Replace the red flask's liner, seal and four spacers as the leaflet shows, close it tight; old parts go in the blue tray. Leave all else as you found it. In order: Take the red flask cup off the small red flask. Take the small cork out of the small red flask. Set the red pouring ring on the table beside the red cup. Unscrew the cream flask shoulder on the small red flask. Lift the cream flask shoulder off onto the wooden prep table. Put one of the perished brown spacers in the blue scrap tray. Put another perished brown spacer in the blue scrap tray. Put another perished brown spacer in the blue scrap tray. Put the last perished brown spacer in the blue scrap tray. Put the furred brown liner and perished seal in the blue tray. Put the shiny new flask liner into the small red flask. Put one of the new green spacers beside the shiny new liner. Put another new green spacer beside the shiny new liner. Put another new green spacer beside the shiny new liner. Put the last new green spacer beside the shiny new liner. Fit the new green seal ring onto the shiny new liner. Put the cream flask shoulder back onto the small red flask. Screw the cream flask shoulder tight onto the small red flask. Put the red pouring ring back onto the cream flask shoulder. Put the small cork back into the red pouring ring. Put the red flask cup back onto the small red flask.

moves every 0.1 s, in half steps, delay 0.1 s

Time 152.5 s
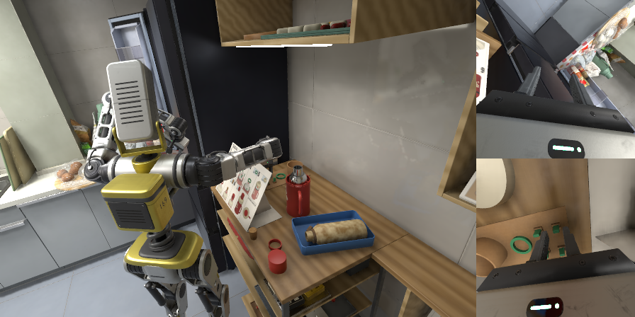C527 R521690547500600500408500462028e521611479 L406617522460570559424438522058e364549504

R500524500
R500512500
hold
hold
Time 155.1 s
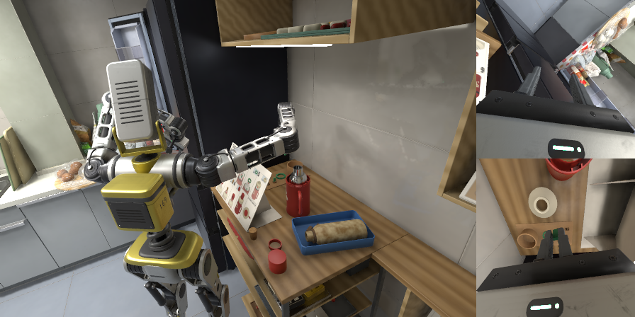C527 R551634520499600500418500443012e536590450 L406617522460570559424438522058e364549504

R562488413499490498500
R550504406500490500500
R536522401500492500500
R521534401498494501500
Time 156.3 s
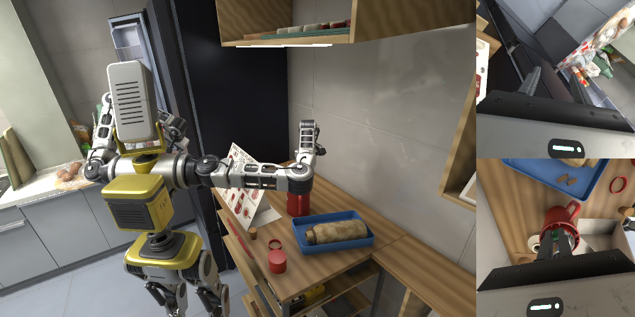C527 R559645478500600500423500436012e536605411 L406617522460570559424439522058e364549504

hold
hold
R500512500
R502524499
R502530499
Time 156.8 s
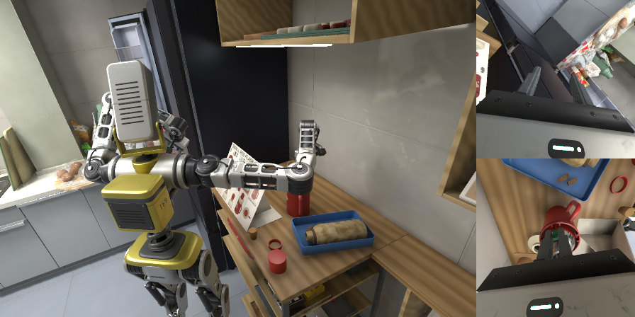C527 R559647478500600500423500437012e536605411 L406617522460570559424438522058e364549504

R502530499
R500526500
R500520500
R500512500
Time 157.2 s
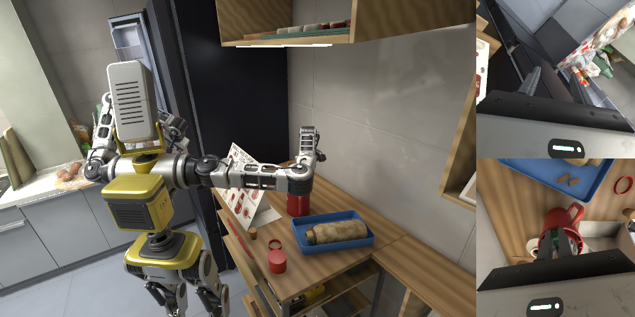C527 R560653478500600500423500436012e536606410 L406617522460570559424438522058e364549504

hold
hold
hold
R500500500500500500513
hold
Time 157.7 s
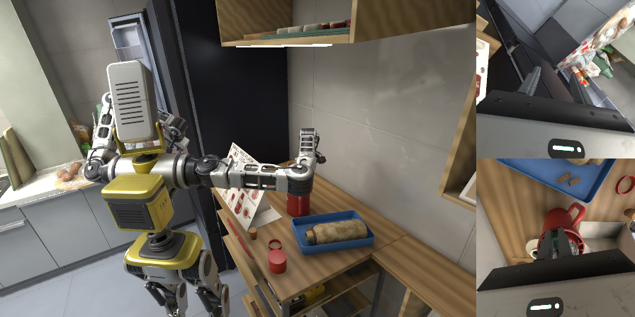C527 R560654478500600500423500436012e536606410 L406617522460570559424438522058e364549504

hold
hold
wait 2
R500482500
R500462500500502500500
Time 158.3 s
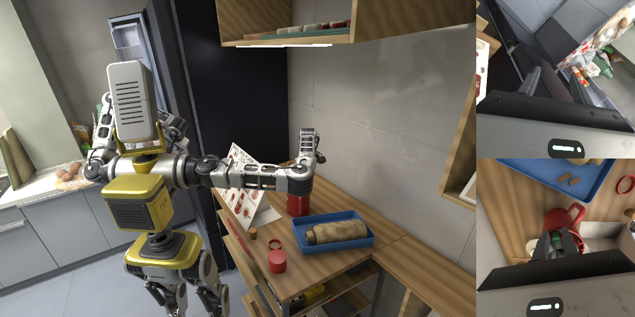C527 R560654478500600500423500437025e536605410 L406617522460570559424438522058e364549504

R499448504502506499500
R501438510504514501503
R502430524509528502500
R504430538511538501500
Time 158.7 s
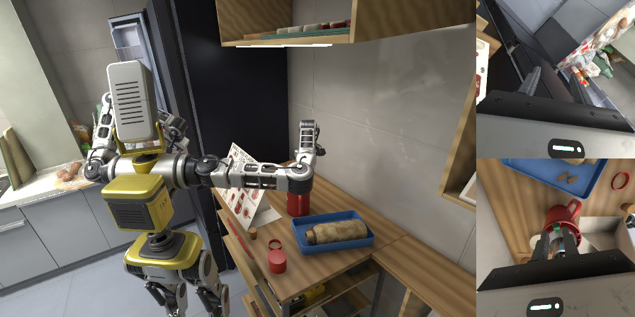C527 R560641480500600503418501443028e537604413 L406617522460570559424438522058e364549504

R503452543509538502500
R502478539509530502500
R502494522504516501500
hold
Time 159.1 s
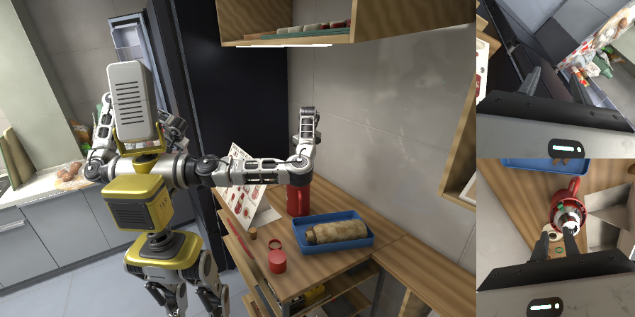C527 R560632488500600510406504466028e538601419 L406617522460570559424438522058e364549504

hold
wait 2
B500500501
B500500508
B500500522
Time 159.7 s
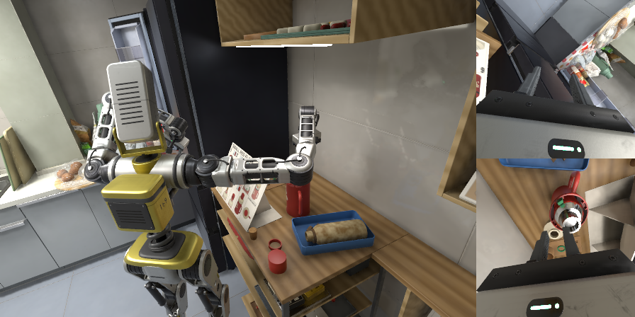C527 R560632489500600510406504466028e538601420 L406617522460570558424438522058e363549504

R499498502 B500500539
R497498505 L498500501 B500500552
B500500561
L498500501 B500500567
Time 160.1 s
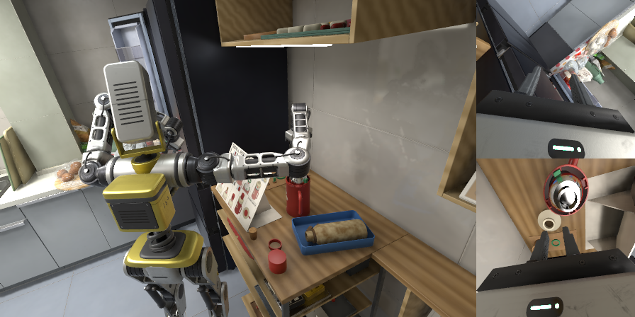C527 R551632509499600510411504454028e538601440 L394617521452570553422438512058e352549496

B500500569
R498500501 B500500566
B500500559
B500500548
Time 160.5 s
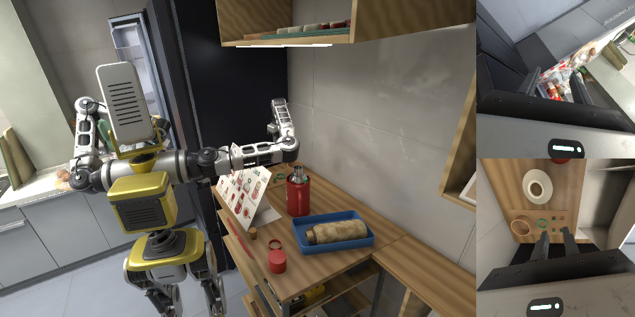C527 R529632539497600509424503435028e533601466 L373617516442570541421439494058e340549484

R501500498 B500500535
B500500519
R504500499 L502500499
R504500499
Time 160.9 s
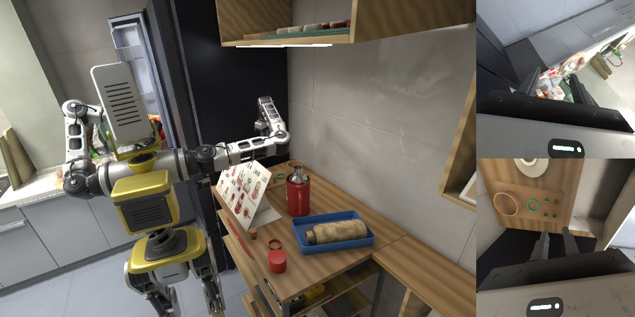C527 R521632547496600509429504430028e530601474 L367617513439570536422439488058e336549479

hold
hold
R500500500 L500500500
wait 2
R490516503502510501500
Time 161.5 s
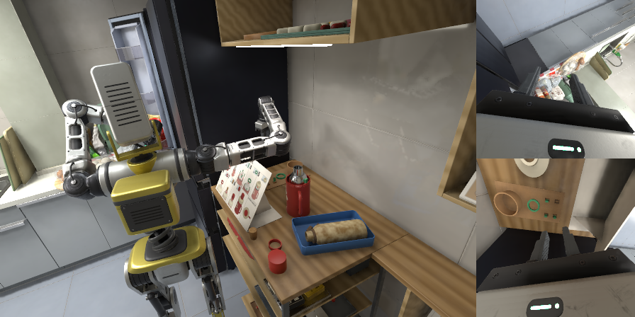C527 R522632547496600509428504430028e531601474 L368617513439570537422438489058e337549479

R479536506505522505500
R474562511506528507500
R474582517506530509500
R477594523506530509500
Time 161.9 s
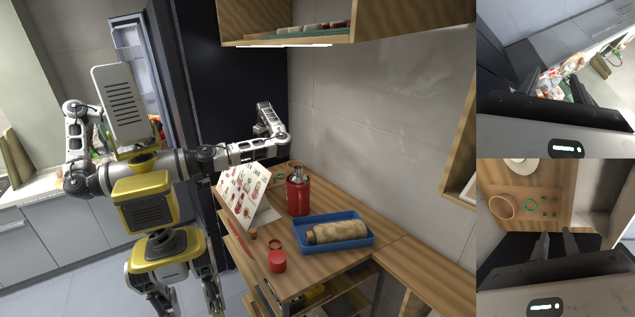C527 R518642549495599513418503443028e531603471 L368617513439570537422438489058e337549479

R484596527506528509500
R492598531506522507500
R497596536503514505500
R500592537502508501500
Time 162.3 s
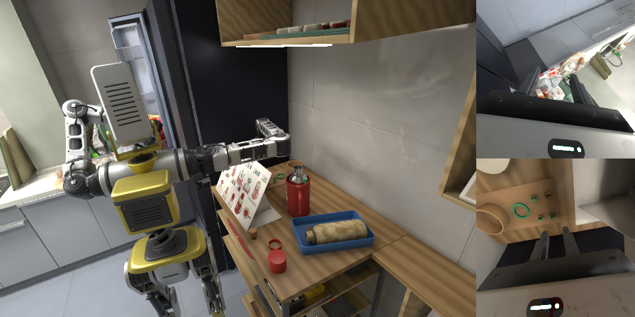C527 R515664555492598518409500460028e530603475 L368617513439570537422438489058e337549479

R502584537
R501566529
R500544516
R500522506
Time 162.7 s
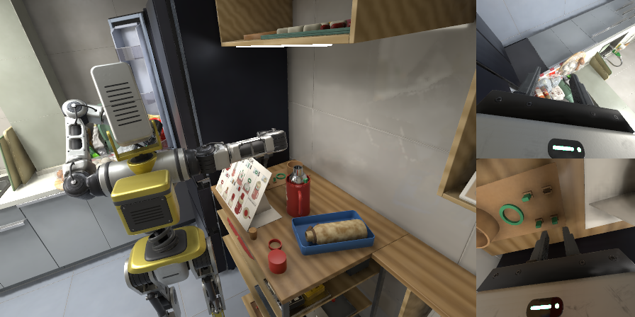C527 R515681561492598519408500462028e527603484 L368617513439570537422438489058e337549479

hold
hold
hold
R501518502
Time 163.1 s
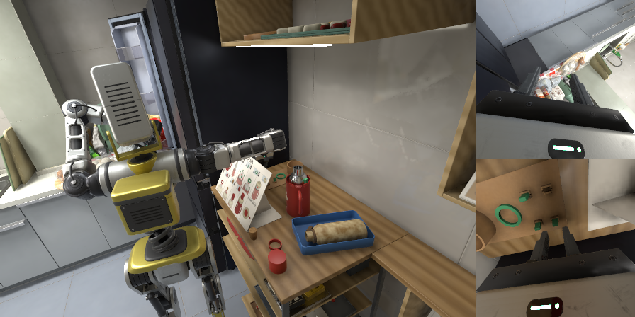C527 R515682562492598519408500462028e527603484 L368617513439570537422438489058e337549479

R499538504
R497546505e492502523
R497544505e488502524
R499534504
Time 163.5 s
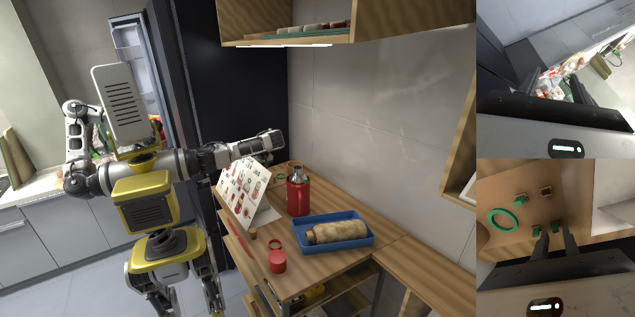C527 R514691563492598519408500462028e525604489 L368617513439570537422438489058e337549479

R501524502
R501512502
hold
hold
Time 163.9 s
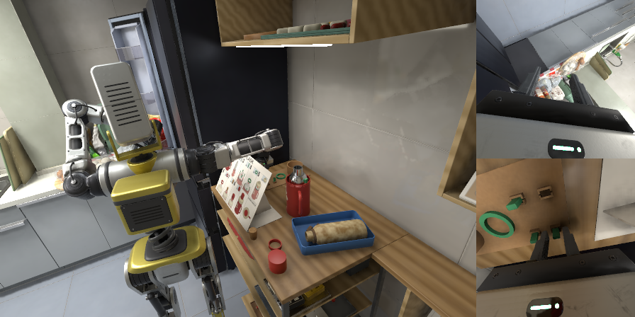C527 R514695563492598519408500462028e524605490 L368617513439570537422438489058e337549479

R499500498500500500472
hold
hold
hold
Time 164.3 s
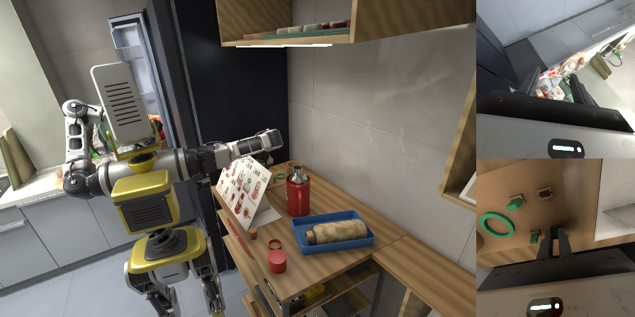C527 R514695563492598519408500462012e524605490 L368617513439570537422438489058e337549479

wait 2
R500480500
R500458500500498500500
R500442500500486500500
R500430500501472502500
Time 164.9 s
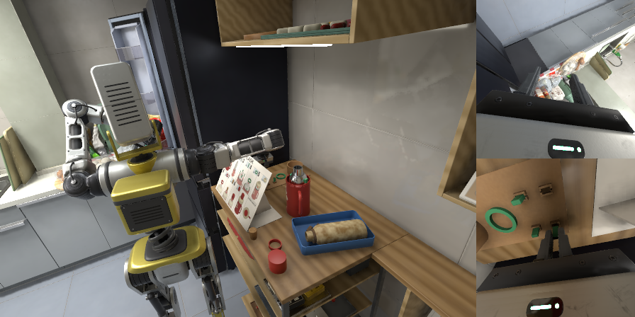C527 R514687563491598519409500458012e526604487 L368617513439570537422438489058e337549479

R501414498500450500500
R503400495500428500500
R506396492500412500500
R508400490500404500500
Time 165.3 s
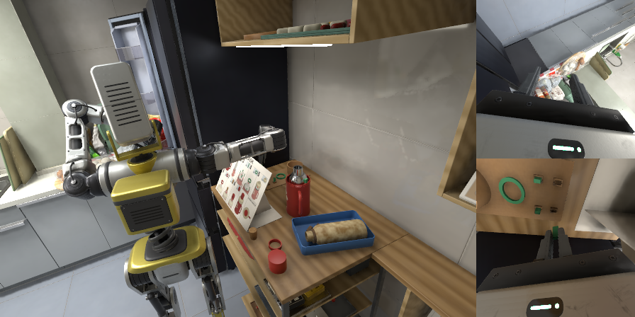C527 R515666562483598513442500419012e527601484 L368617513439570537422438489058e337549479

R510412489500400500500
R510424489498396501500e485480529 Le500502500
R511438487499396498500e483478531
R509448485499400498500
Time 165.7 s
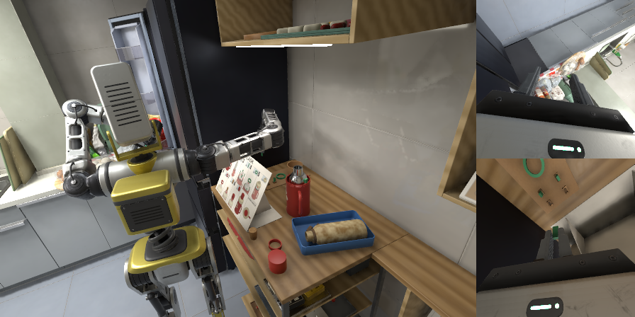C527 R517648559479598497515501401012e525598489 L368617513439570537422438489058e337549479

R507466486500416500500
R504480491500436500500
R503492495500464500500
hold
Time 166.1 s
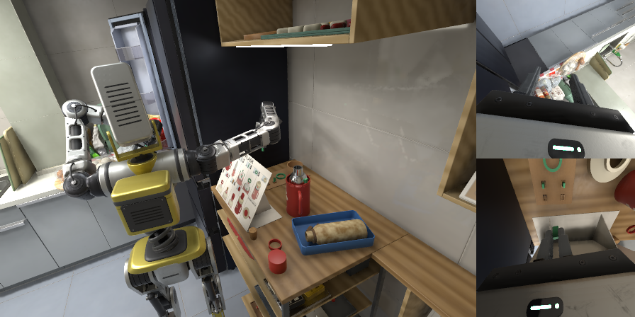C527 R518643557483598488560500420012e523596492 L368617513439570537422438489058e337549479

R500500500
hold
B500500499
B500500491
B500500477
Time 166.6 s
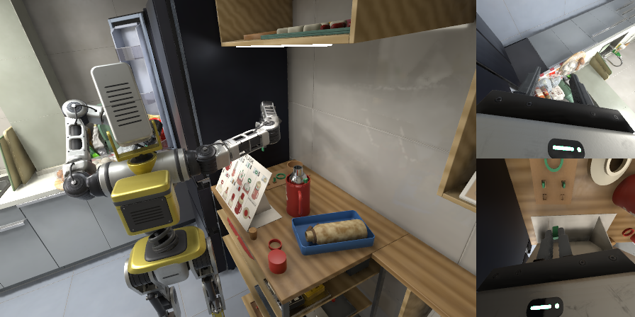C527 R519643556483598488559500420012e523596491 L368617514440570537422439489058e337549480

R503500497 B500500462
B500500449
L502500499 B500500439
R502500499 B500500433
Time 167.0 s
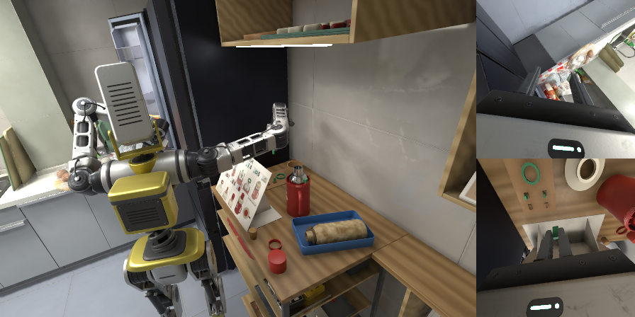C527 R537643537481598490547500412012e531596473 L382617519446570546421438501058e345549490

B500500431
L502500499 B500500434
B500500440
B500500449
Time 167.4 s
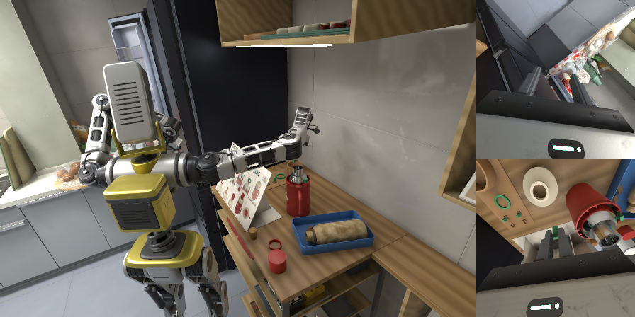C527 R557643509480598495528501404012e538596447 L401617522456570556423438517058e359549501

L498500501 B500500462
R499500502 B500500477
R497500503
R497500505 L496500501
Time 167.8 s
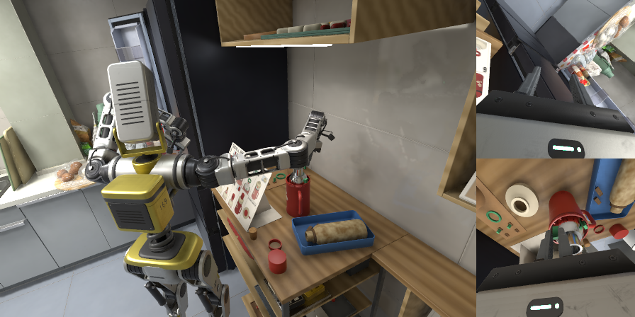C527 R562643497479598496520501402012e539596436 L408617522460570559425438523058e365549505

R499500502
hold
hold
hold
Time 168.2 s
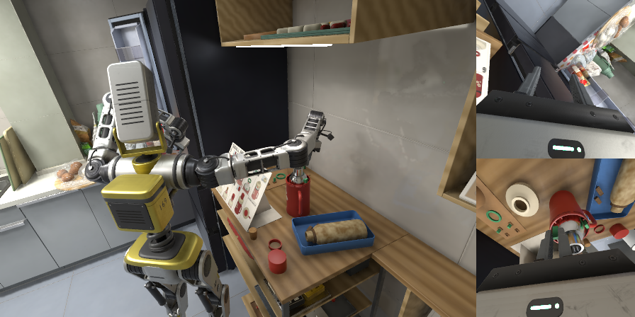C527 R562643498479598496520500402012e539596437 L407617522460570559425438523058e364549505

hold
R497504497500472500500
R495506491500444500500
R495508491499438498500
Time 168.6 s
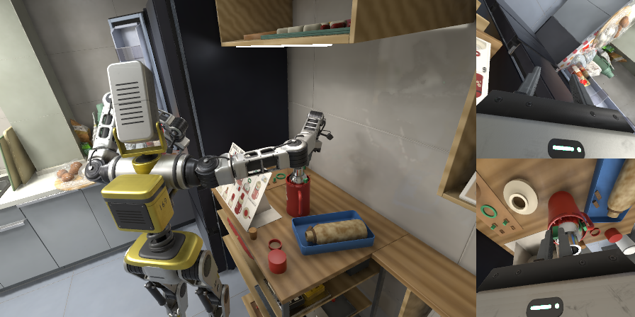C527 R561644497481598492540500409012e539596438 L407617522460570559425438523058e364549505

R498508492499444498500
R499504496500466500500
hold
hold
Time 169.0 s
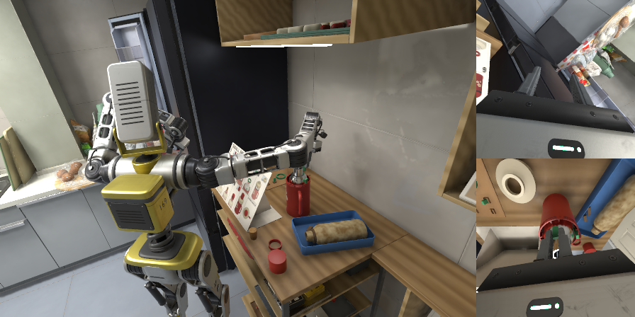C527 R561645496484598487563500423012e539597438 L407617522460570559425438523058e364549505

R500512500500500500500
R499524498
R499530498
R500530500500500500500
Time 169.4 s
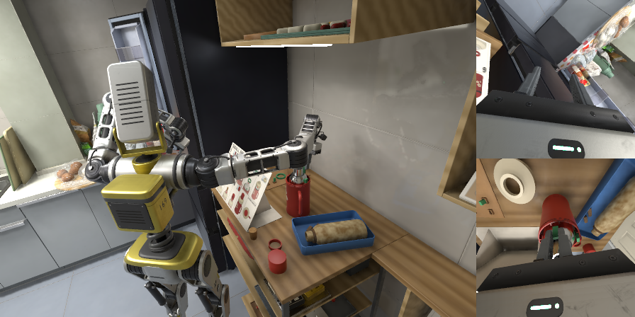C527 R561649496484598487563500423012e539598438 L407617522460570559425438523058e364549505

R500528500
R500522500
hold
R500502500
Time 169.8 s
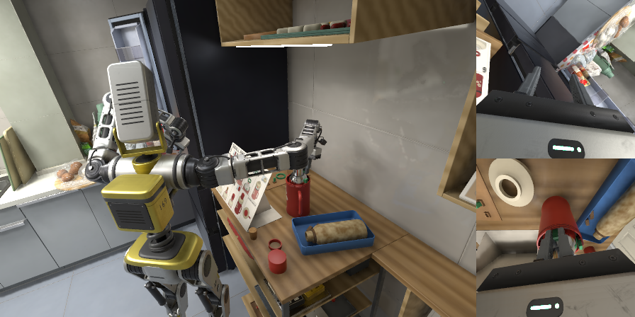C527 R561653495484598487563500423012e539599438 L407617522460570559425438523058e364549505

hold
hold
R500500500500500500513
hold
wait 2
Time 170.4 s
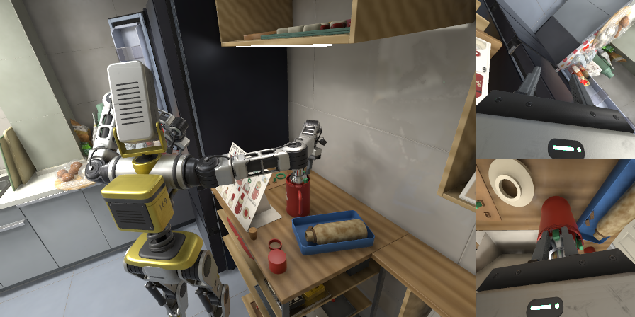C527 R561653495484598487563500423025e539599438 L407617522460570559425438523058e364549505

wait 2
R500482500
R499466502500502500500
R495460514499514498500
R491464527501528496503
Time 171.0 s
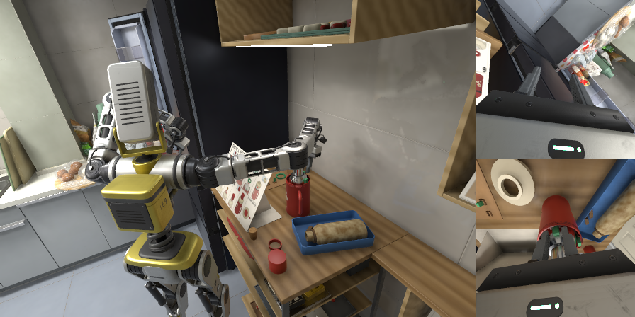C527 R561649496484598487562500421025e539597438 L407617522460570559425438523058e364549505

R479484555500546494500e494484531
R467506579500560492500
R462522589502566491500
R459534587502570493500
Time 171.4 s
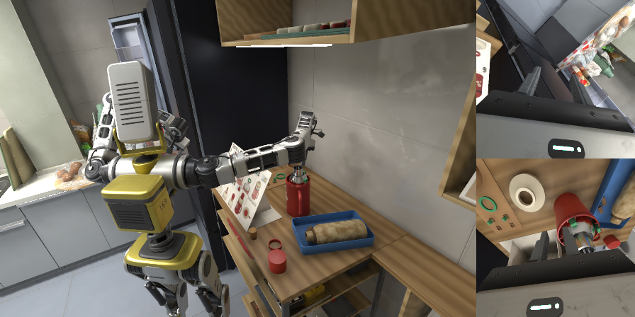C527 R555647510486599494528498404028e537595447 L407617522460570559425438523058e364549504

R458544584503572497500
R457552580503572497500
R457558573504572499500e486510539
R456562568504572501500e485512537
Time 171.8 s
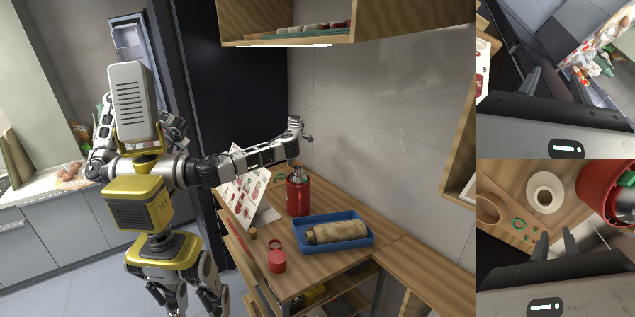C527 R546657528488599503475499403028e534598458 L407617522460570559425438523058e364549505

R457566563504572501500e485520535
R460570560505572503500e481524538
R464570557507570504500
R466568552506564507500
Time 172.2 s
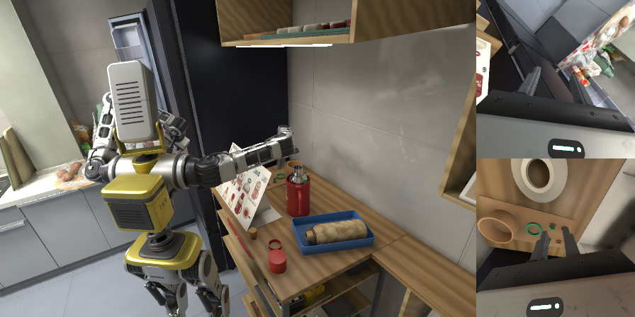C527 R537672542490599512428501431028e530603467 L407617522460570559425438523058e364549505

R473552540506552507500
R482534527505540505500
R493516512502522501500
R499504502
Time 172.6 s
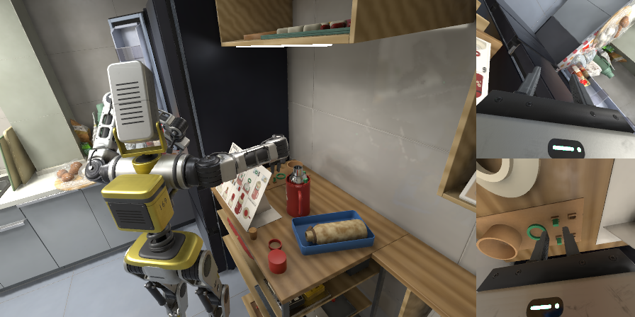C527 R532682550492598519408500461028e527607471 L407617522460570559425438523058e364549505

hold
hold
R501518502
R499538502
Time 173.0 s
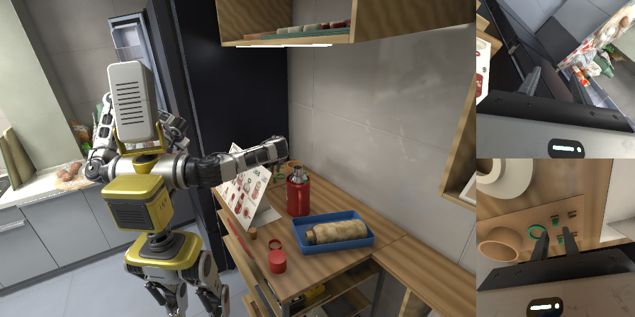C527 R532684550492598519408500462028e526608472 L407617522460570559425438523058e364549505

R497548503
R499544504
R499534504
R499524502e492508508
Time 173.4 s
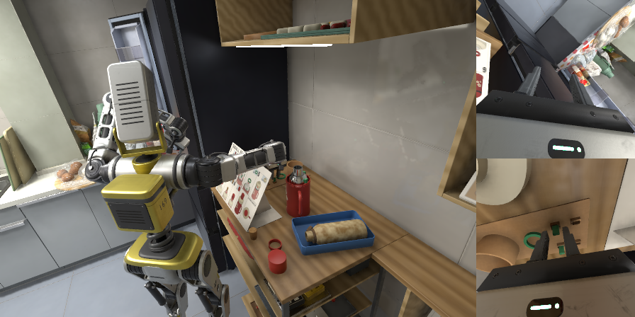C527 R531693551492598519408500461028e524613474 L407617522460570559425438523058e364549505

Re497500503
R500502500
hold
hold
R500500500500500500472
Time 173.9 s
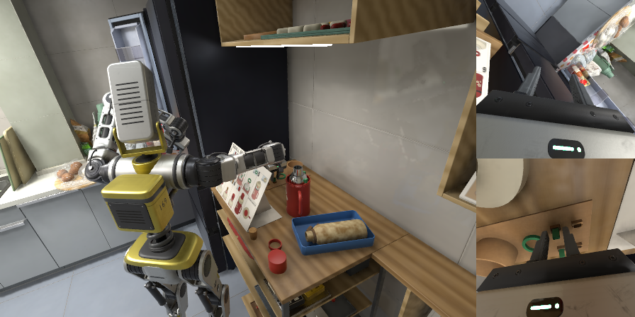C527 R531694551492598519408500462028e523613475 L407617522460570559425438523058e364549505

hold
hold
hold
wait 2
R500482500
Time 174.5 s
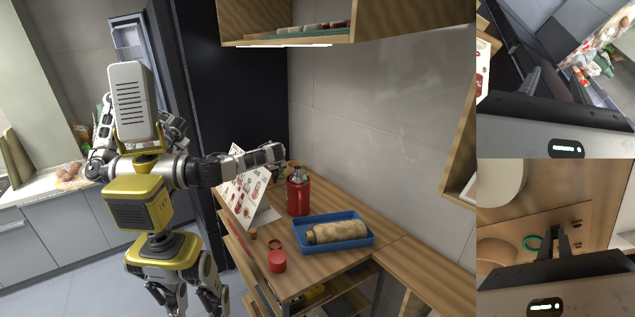C527 R531694551492598519408500462012e523613475 L407617522460570559425438523058e364549505

R500462500500502500500
R501446498500518500500
R504438493500538500500
R509424479501562502500e528444466
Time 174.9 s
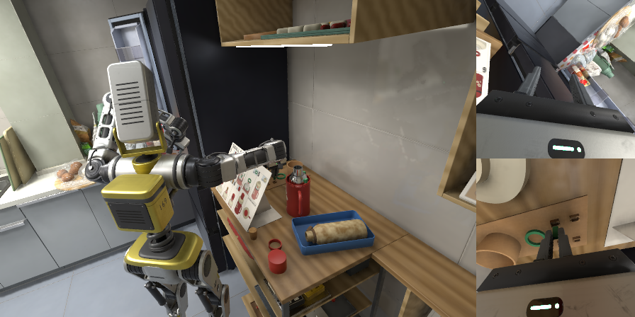C527 R532685551494598520404501471012e527607471 L407617522460570559425438523058e364549505

R515412465499584502500
R519414454498596501500
R522424449498598501500
R524436444500598500500
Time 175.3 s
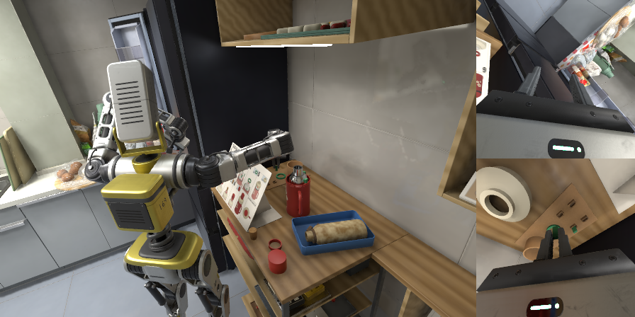C527 R536665541509598519409500542012e533595460 L407617522460570559425438523058e365549505

R525444438498598501500e513474457
R524452434498600501500e510476460
R522458434498600501500
R521464430498600501500
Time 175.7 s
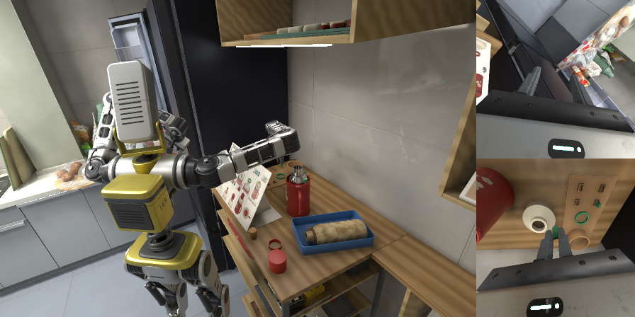C527 R540655529519598510454500589012e535591451 L407617522460570559425438523058e364549505

R518468429500600500500
R516472427500600500500
R512472427498600501500e507498463
R507472424498600501500e506500461
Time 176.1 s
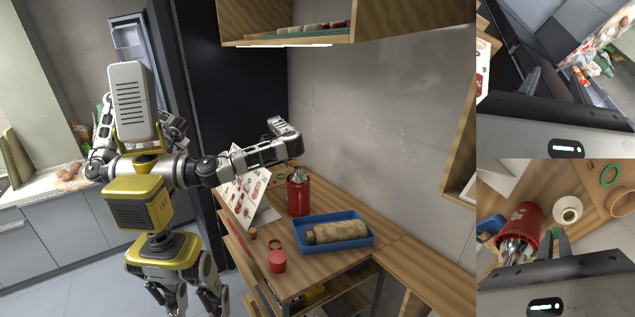C527 R544648513520598495528499596012e537591443 L407617522460570559425438523058e364549505

R501474427498594501500e506506461
R497490443498562501500
R496502462500530500500
R497504482
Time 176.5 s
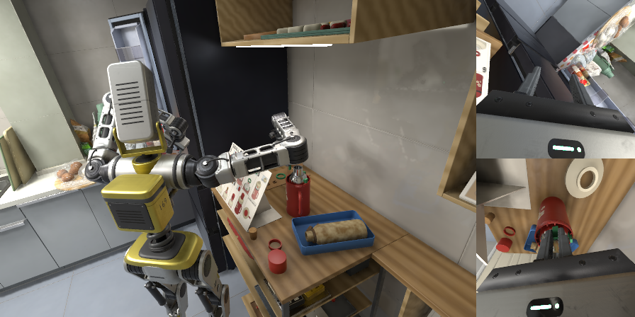C527 R544644499514598484575500566012e539594435 L407616522460570559425438523058e364549505

hold
R500500500
hold
R500502500
R502512499
